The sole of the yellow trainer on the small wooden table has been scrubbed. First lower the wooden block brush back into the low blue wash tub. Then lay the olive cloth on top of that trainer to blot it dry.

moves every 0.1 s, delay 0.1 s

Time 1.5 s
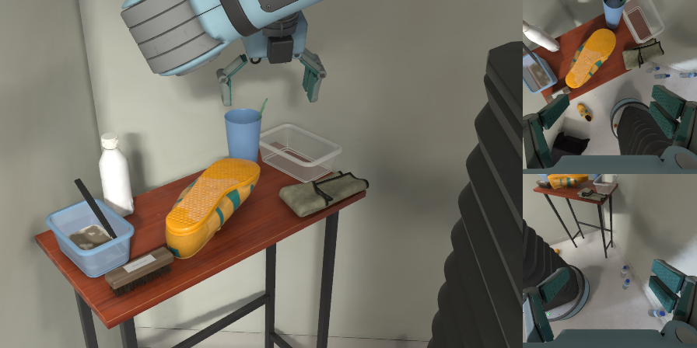C531 R683625463429563533545504589120e692562400 L504591459495596528597498523120e480542388

hold
L494503498499503501500
L486507495496507502489
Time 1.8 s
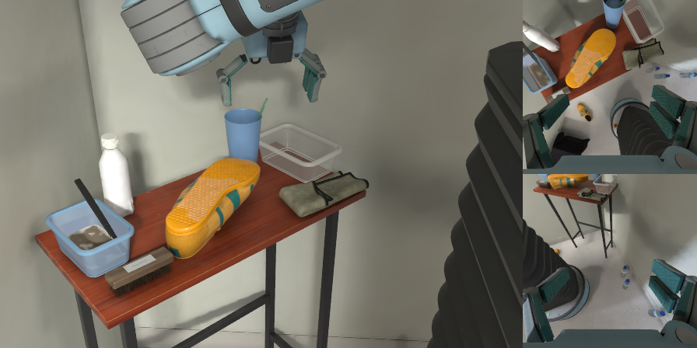C531 R683625463429563533545504589120e692562400 L503592459495596528598498522120e480541388

L477511492493512504500
L471514489490516506486
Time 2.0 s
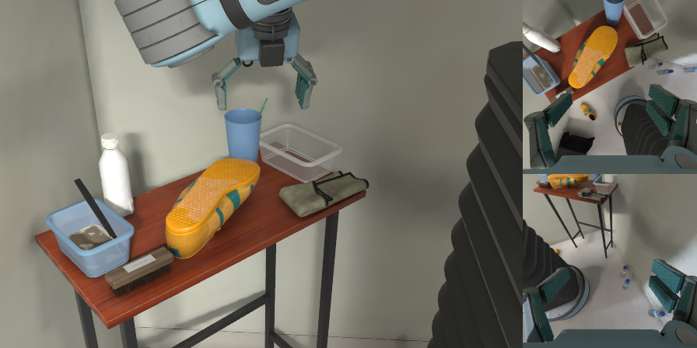C531 R683625463429563533545504589120e692562400 L498594457495597524599502514109e479538388

L469514488488519507500
L467515488486522508488
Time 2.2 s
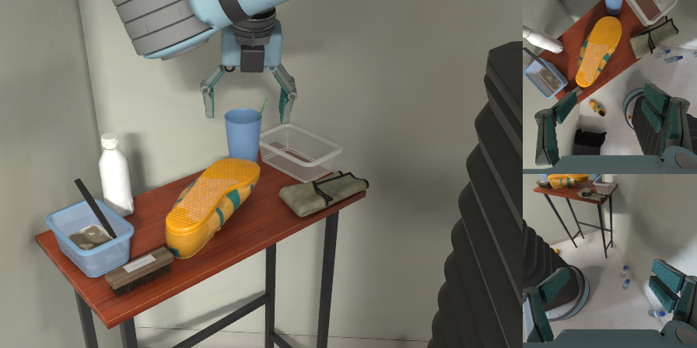C531 R683625463429563533545504589120e692562400 L492597454494598516600507500099e478538388

L468514488486523508500
L469513488486523509488
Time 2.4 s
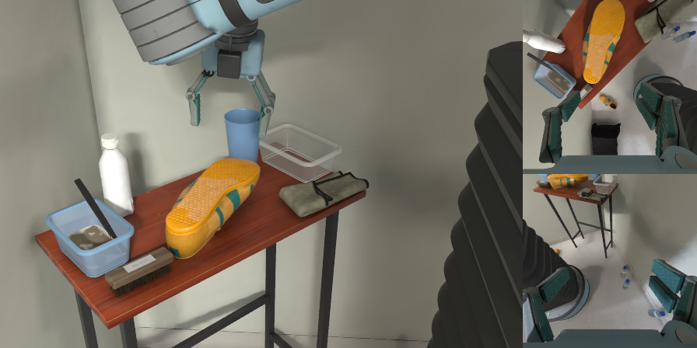C531 R683625463429563533545504589120e692562400 L485600452491599508598510483090e480540389

L469512488485523509500
L470512488486523509494
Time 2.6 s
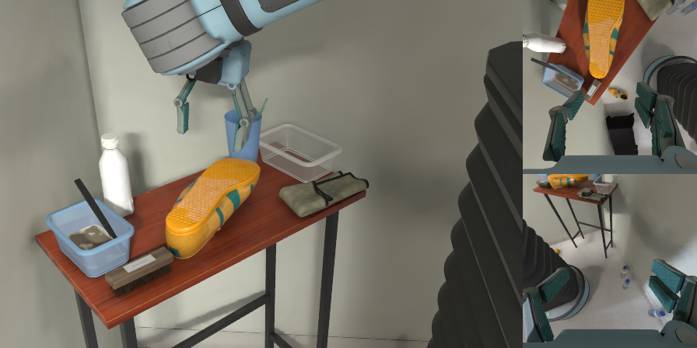C531 R683625463429563533545504589120e692562400 L479603450486599499593513465080e482544390

L471512488486523509500
L471511489487522509500
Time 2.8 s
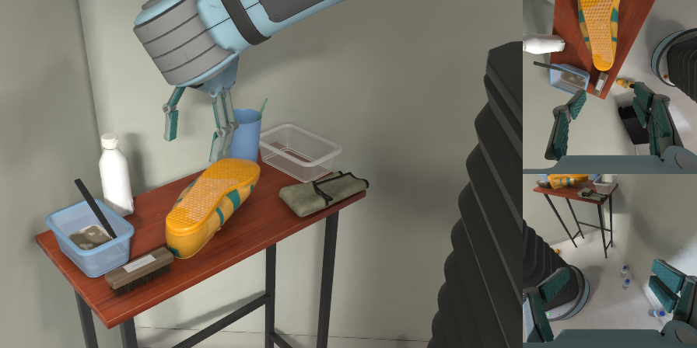C531 R683625463429563533545504589120e692562400 L473606447480598492585513449077e484546391

L473511490488520509500
L477511491489518508500
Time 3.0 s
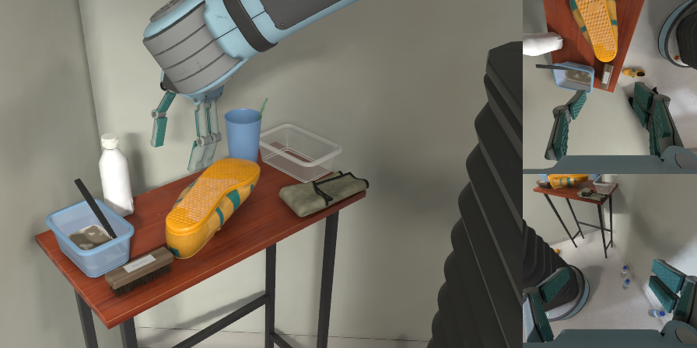C531 R683625463429563533545504589120e692562400 L467608445474596487575512435077e485549392

L481510493491515507500
L484510495493512506500
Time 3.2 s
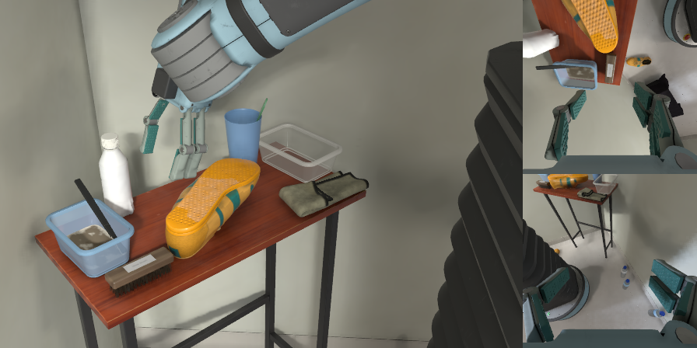C531 R683625463429563533545504589120e692562400 L463610443468593484567510427077e487551393

L490508497495508504500
L496503498
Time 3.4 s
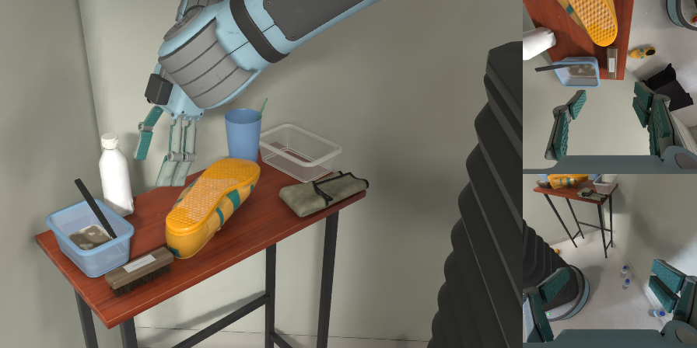C531 R683625463429563533545504589120e692562400 L460612442465592482562508422077e488553393

hold
hold
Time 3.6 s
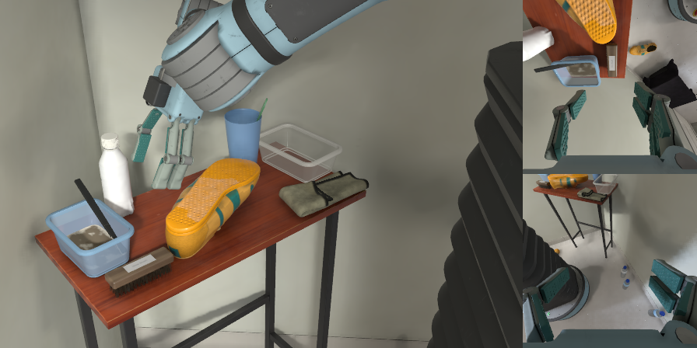C531 R683625463429563533545504589120e692562400 L460612442464592482561508421077e488553393

hold
R500502500 L500502500
R500506500e500507500 L500507501e500507500
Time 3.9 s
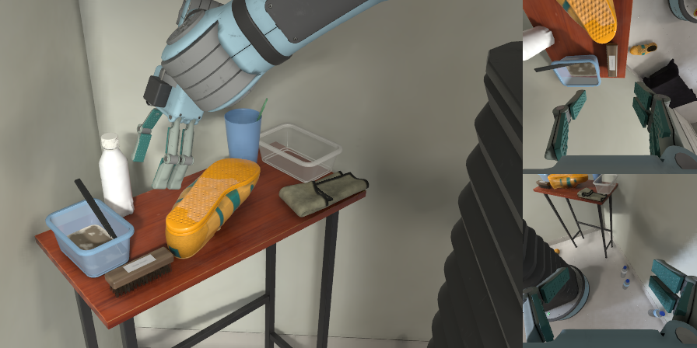C531 R683625463429563533545504589120e692561401 L460613442464592482561509422077e489553393

R500513500e500515498 L500513501e500514500
R500521500e500522499 L500520500e499521499
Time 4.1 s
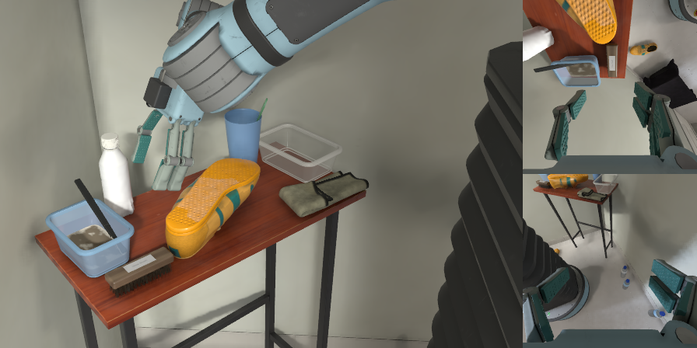C531 R682627462429563533545504589120e692564400 L460615442464592482561509422077e489556393

R501525500e499522504 L500524500e500524499
R501526501e499520506 L500526500e501525500
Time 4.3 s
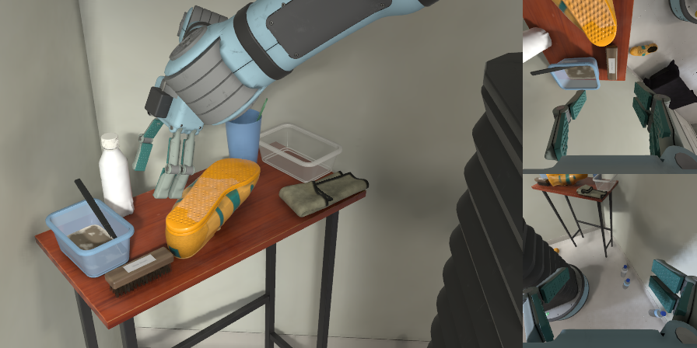C531 R682632462429563533545504589120e692568401 L460619442464592482562509422077e489561393

R500525501e499520505 L500525501e501524500
R500523500e500522501 L500522500e500522500
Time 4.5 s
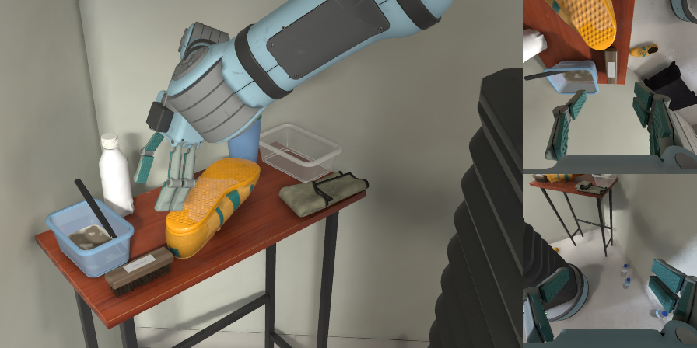C531 R683637463429563533545504589120e691573402 L460625442464592482562509422077e490566394

R500521500e500523499 L500521500e499521499
R501520500e500522498 L500520500e499521499
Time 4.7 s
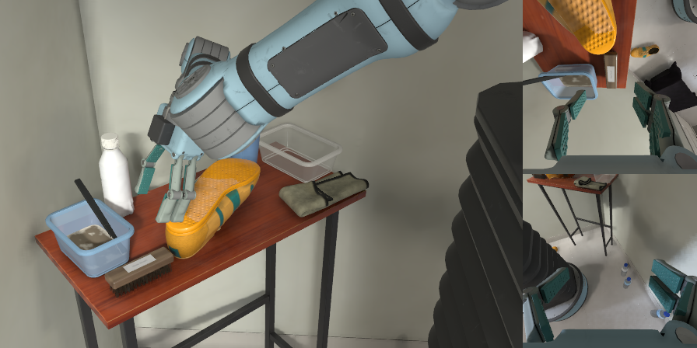C531 R682642463429563533545505589120e692577402 L460630442464592482562509422077e489570394

R500522500e500522500 L500522500e500522500
R500521500e500522499 L500520500e499521499
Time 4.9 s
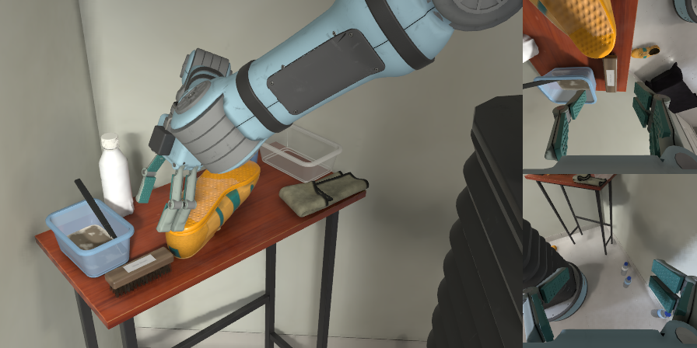C531 R683647463429563533545504589120e692582402 L460634442464592482562509422077e489575394

R500521500e500522499 L500521500e499521499
R500521500e500522499 L500521500e499521499
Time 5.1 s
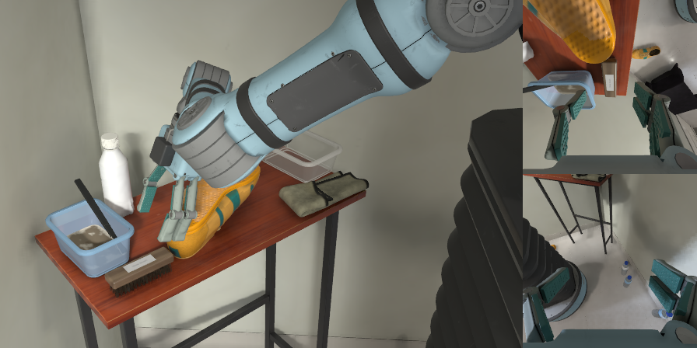C531 R682651463429563533545504589120e692586402 L460639442464592482561509422077e489579394

R500520500e501523498 L500520500e499521499
R500515500e502525492 L500515500e497518499
